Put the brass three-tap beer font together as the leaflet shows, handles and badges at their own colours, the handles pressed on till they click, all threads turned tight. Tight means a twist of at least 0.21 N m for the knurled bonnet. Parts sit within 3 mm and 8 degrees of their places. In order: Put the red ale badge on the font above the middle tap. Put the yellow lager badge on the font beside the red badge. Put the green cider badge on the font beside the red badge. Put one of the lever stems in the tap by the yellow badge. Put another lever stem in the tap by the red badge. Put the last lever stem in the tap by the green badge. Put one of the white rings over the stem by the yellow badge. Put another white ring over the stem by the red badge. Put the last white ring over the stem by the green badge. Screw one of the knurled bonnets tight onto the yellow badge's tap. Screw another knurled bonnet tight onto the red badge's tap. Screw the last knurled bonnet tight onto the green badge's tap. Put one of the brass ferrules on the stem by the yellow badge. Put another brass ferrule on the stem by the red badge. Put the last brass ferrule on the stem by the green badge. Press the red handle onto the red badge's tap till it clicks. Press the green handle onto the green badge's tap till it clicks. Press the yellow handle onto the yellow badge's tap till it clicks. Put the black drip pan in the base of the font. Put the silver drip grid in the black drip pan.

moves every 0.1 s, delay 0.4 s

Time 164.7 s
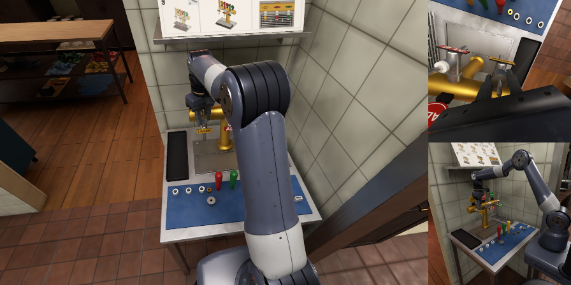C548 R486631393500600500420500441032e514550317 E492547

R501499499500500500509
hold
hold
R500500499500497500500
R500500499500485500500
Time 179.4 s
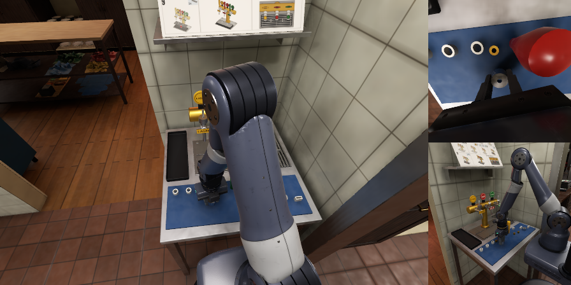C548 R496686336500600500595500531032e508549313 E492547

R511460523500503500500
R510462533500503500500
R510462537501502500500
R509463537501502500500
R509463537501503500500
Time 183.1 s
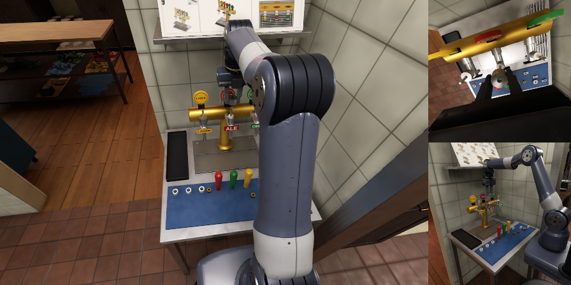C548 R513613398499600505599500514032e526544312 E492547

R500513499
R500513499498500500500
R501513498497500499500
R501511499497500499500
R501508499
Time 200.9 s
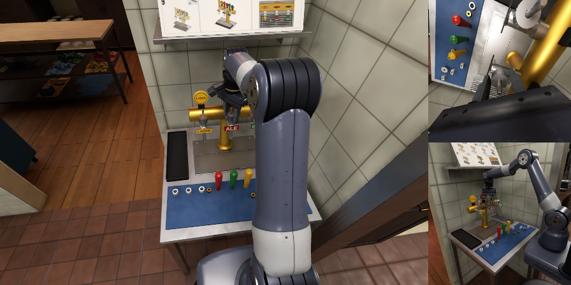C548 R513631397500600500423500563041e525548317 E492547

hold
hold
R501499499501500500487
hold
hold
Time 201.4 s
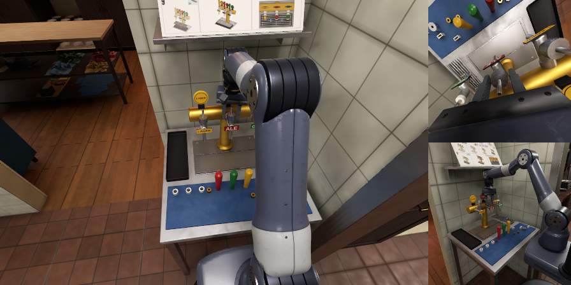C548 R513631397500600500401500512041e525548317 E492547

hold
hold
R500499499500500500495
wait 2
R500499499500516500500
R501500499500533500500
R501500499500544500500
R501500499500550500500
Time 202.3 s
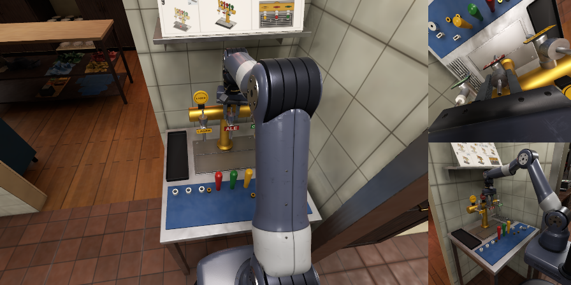C548 R513631397500600500401500512032e525548317 E492547

R501500499500553500500
R500500499500553500500
R500500499500555500500
R501500499500555500500
R501500499500554500500
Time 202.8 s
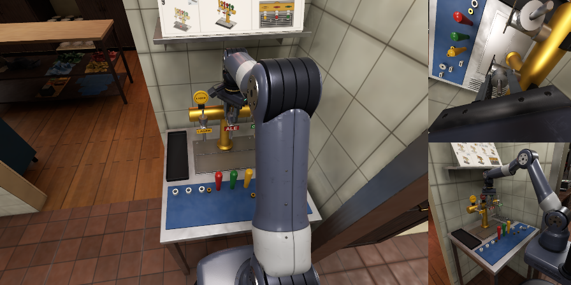C548 R513631397500600500431500573032e525548317 E492547

R501500499501554500500
R501500499501554500500
R501500499500553500500
R501500499500554500500
R500500499501554500500
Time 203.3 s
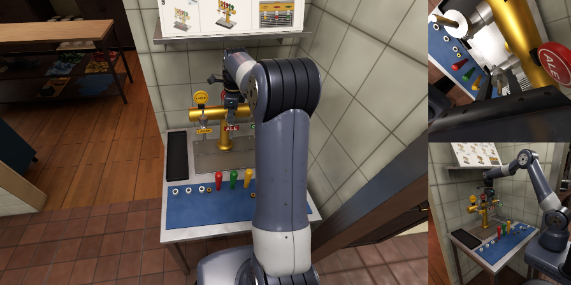C548 R513631397500600500525500597032e525548317 E492547

R500500499501554500500
R500500499500555500500
R500500499500554500500
R500500499501553500500
R500499499501554500500
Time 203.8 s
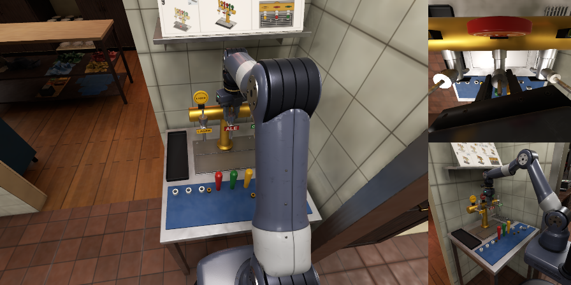C548 R513631397500600500595500532032e525548317 E492547

R500499499500553500500
R500500499500554500500
R500500499500554500500
R500500499501553500500
R500500499501554500500
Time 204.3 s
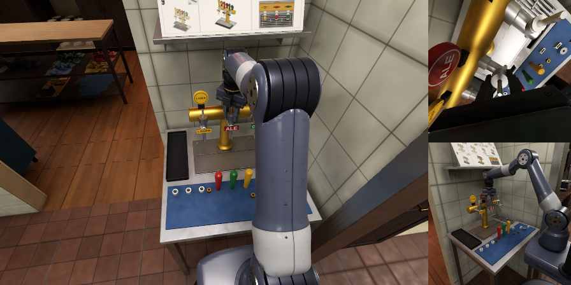C548 R513631397500600500578500438032e525548317 E492547

R500500499501555500500
R500499499501554500500
R500499499501554500500
R500499499501552500500
R500499499501547500500
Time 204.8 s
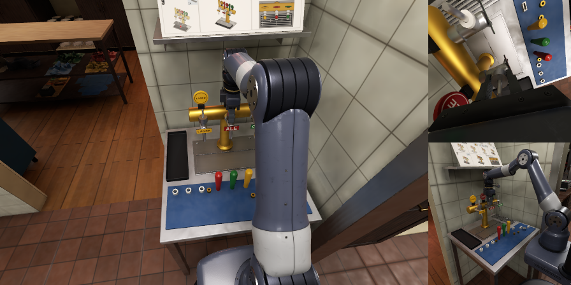C548 R513631397500600500479500402032e525548317 E492547

R500499499501539500500
R500499499501523500500
hold
hold
hold
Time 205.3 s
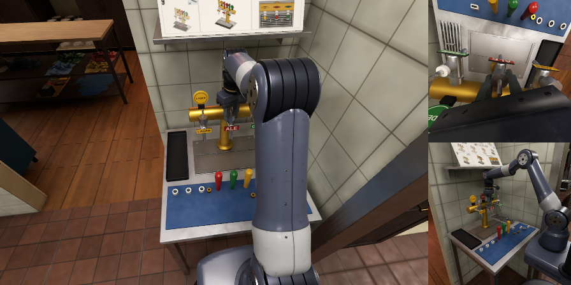C548 R513631397500600500414500449032e525548317 E492547

R500499499500500500510
R500499499500500500509
hold
hold
R501500499501491500500
R501500499500477500500
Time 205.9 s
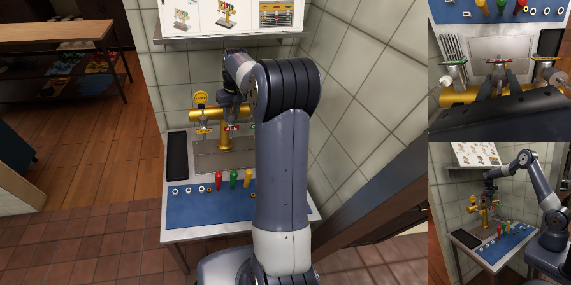C548 R513631397500600500408500461036e525548317 E492547

R501499500500463500500
R501499500500453500500
R501499499500448500500
R501499499500446500500
R500499499500447500500
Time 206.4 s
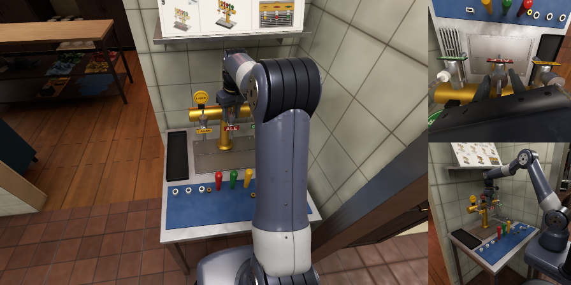C548 R513631397500600500415500447041e525548317 E492547

R500499499500446500500
R500499499500447500500
R501500499500447500500
R501500499500447500500
R501499499500446500500
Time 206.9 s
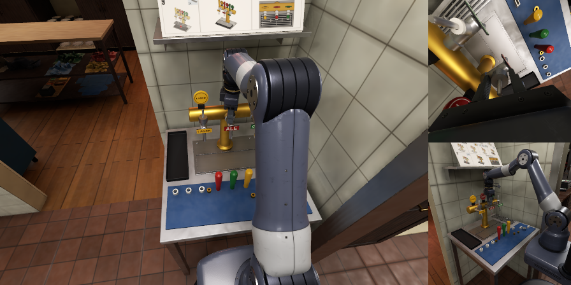C548 R513631397500600500493500400041e525548317 E492547

R501499499500446500500
R500499499500447500500
R500499499500447500500
R500499499500446500500
R501500499500447500500
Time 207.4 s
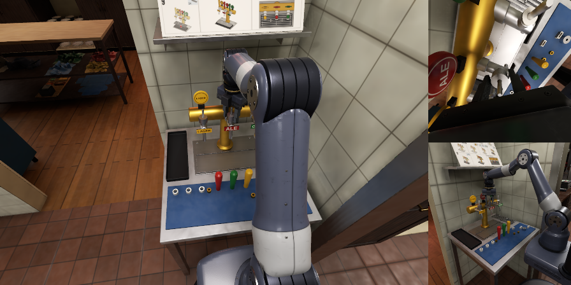C548 R513631397500600500581500441041e525548317 E492547

R501500499500447499500
R501499499500447499500
R500499499500447500500
R501499499500447500500
R501499499500446500500
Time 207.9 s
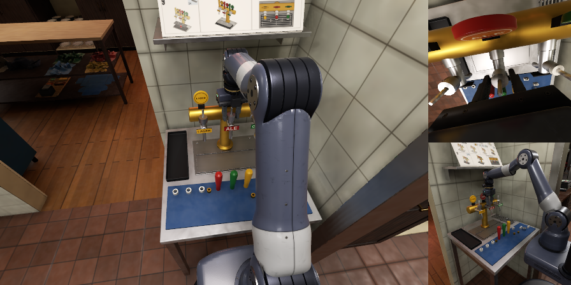C548 R513631397499600500593500536041e525548317 E492547

R500499499500446500500
R500500499500447500500
R501500499500446500500
R501499499500446500500
R501499499500446500500
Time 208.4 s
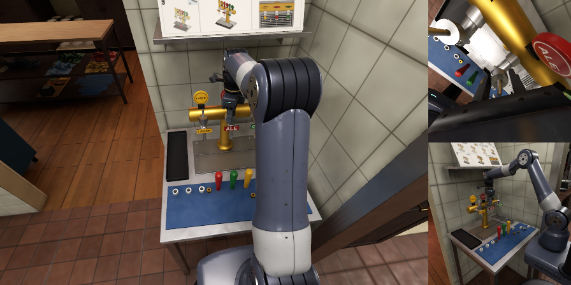C548 R513631397500600500520500598041e525548317 E492547

R500499499500446500500
R500499499500449500500
R500499499500457500500
R501499499500469500500
R501499499501486500500
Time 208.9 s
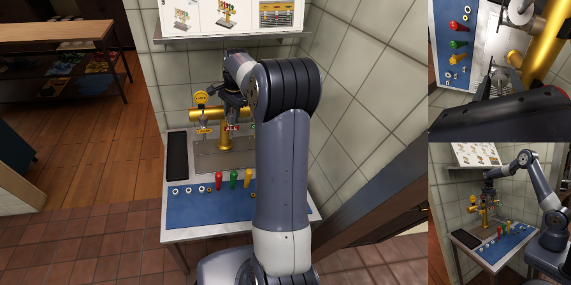C548 R513631397500600500429500571041e525548317 E492547

hold
R500499499500500500500
R500500500500500500483
hold
R501499499
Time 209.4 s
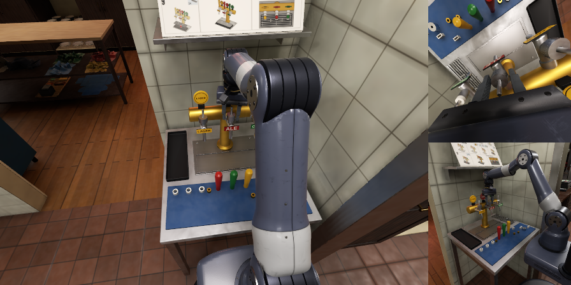C548 R513631397500600500401500511041e525548317 E492547

hold
hold
hold
R500499499500516500500
R500499499500533500500
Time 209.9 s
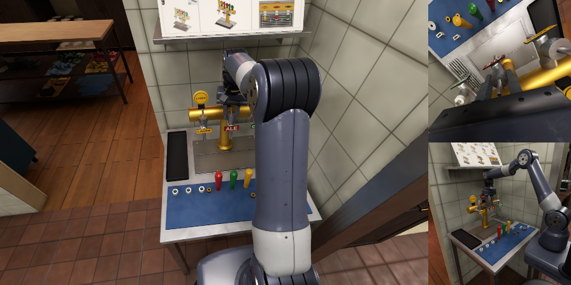C548 R513631397500600500401500511032e525548317 E492547

R500499499500544500500
R500499499500551500500
R500499499500553500500
R500499499500554500500
R500499499500554500500
R500499499501554500500
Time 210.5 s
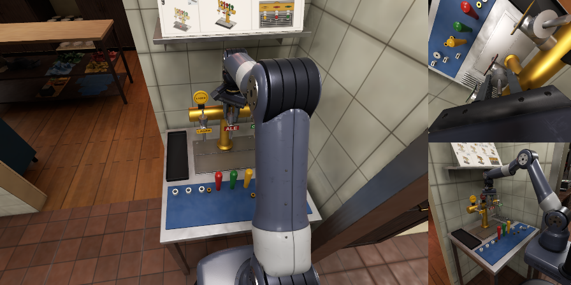C548 R513631397500600500418500558032e525548317 E492547

R500499499501554500500
R500499499501554500500
R500499499501553500500
R500499499501554500500
R500499499501555500500
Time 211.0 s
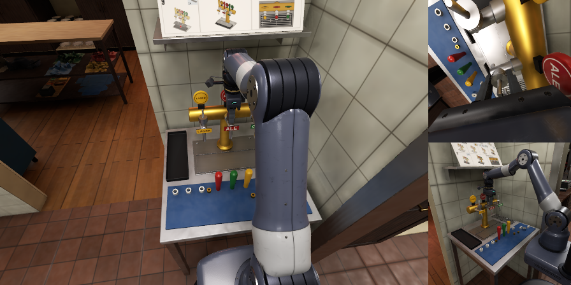C548 R513631397500600500506500600032e525548317 E492547

R500499499501555500500
R500499499501554500500
R500499499501555500500
R500499499501554500500
R500499499500554500500
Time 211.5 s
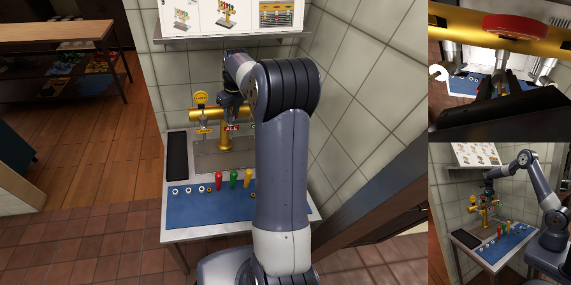C548 R513631397500600499587500549032e525548318 E492547

R500499499500554500500
R500499499500553500500
R500499499500548500500
R501499499500540500500
R501499499500531500500
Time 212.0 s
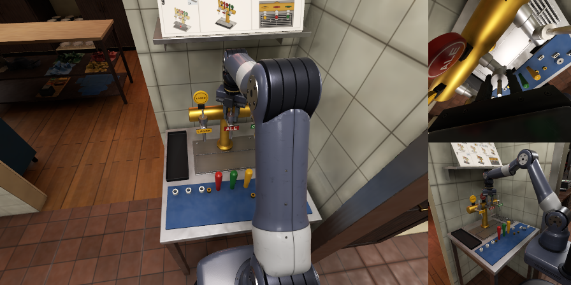C548 R513632397500600500588500452032e525548317 E492547

R501499499500524500500
R501499499500522500500
R500499499500524500500
R500499499500524500500
R501499499500520500500
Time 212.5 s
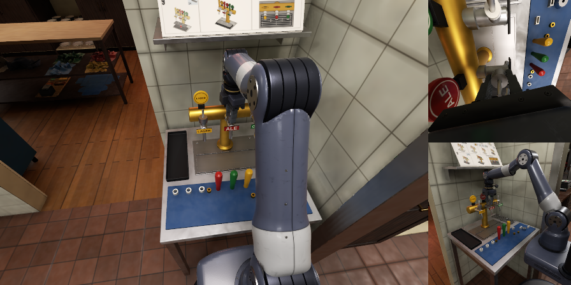C548 R513632397500600500532500405032e525548317 E492547

R501499499500512500500
R501499499500504500490
hold
hold
hold
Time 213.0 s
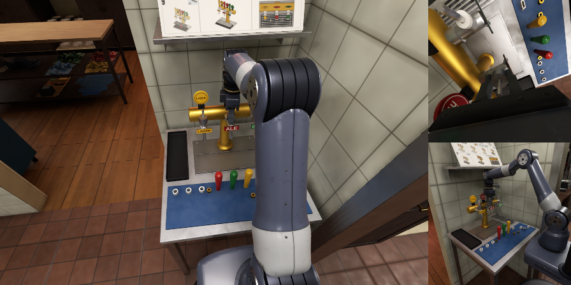C548 R513632397500600500493500400032e525548317 E492547

hold
R501499499500504500500
R501499499500507500500
R501499499500507500500
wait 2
R500499499500502500512
hold
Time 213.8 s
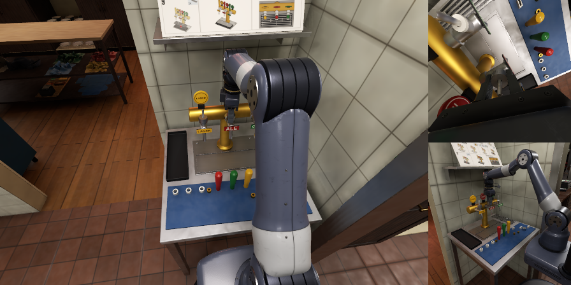C548 R513632397500600500488500401031e525548318 E492547

hold
hold
hold
hold
R508499498
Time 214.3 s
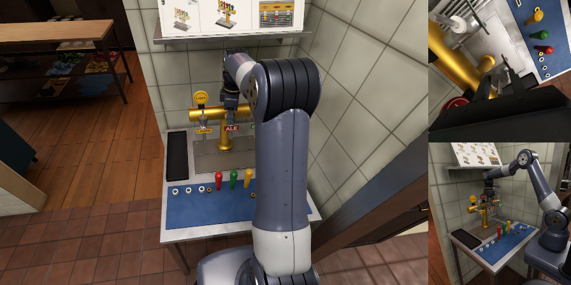C548 R513632397500600500486500401043e525548318 E492547

R516497496501499500500
R524494492501497500500
R529491488500494500500
R527488483500489500500
R522489479500484500500
R520496476500482500500
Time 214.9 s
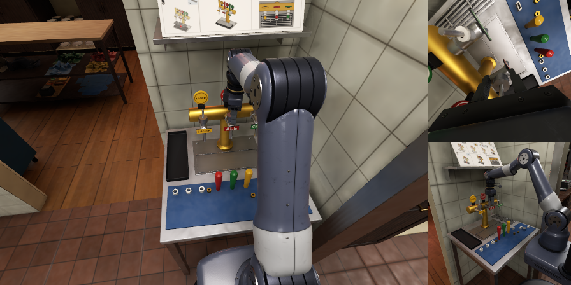C548 R517631396500600500487500401043e526547317 E492547

R519505476499482499500
R519515476499482499500
R518522476500482500500
R519524476500481500500
R519525476500481500500
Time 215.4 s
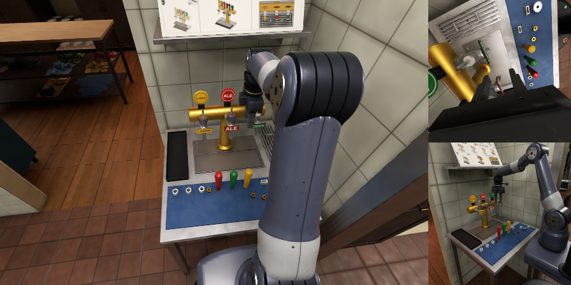C548 R530628387500600500512501401043e532541308 E492547

R519525477500481500500
R519524477500481500500
R519525476500480500500
R519525476500480500500
R518525477500481499500
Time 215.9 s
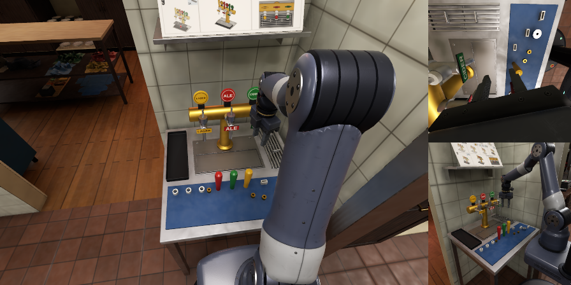C548 R540640374500600500545500411043e535539302 E492547

R519525476500480499500
R519525476500480500500
R519525476499481500500
R519525477499481500500
R519525477500481500500
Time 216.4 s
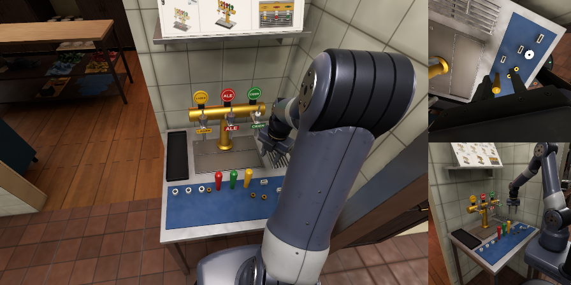C548 R550654362500600500574500433043e539538300 E492547

R518524477500481500500
R517524477500482499500
R516525479500484499500
R514524483500487500500
R509519490500492500500
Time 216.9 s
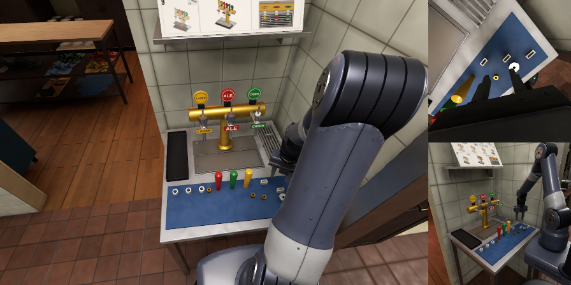C548 R562669349499600500594501467043e547540304 E492547

R503512496
R500507498
R500502499500500500500
hold
hold
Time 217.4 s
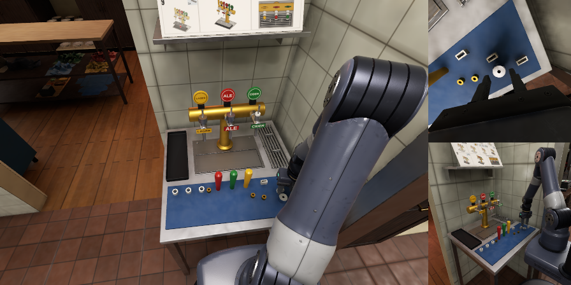C548 R567679342500600500599500486043e553544308 E492547

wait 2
R500500500
R499500500
R499500500
hold
R500500500
hold
R500501500
